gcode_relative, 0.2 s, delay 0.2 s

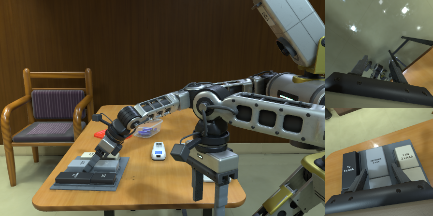R 725 -105 31, 63 -11 -77, -17 -98 0, 69. L 440 310 114, 0 0 -100, 37 -93 0, 61. Base. Camera 593 826 438, -11 -97 -23, -99 12 0

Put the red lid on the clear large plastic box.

T1 G91 G1 X-0.2 Y0.7 Z7.2
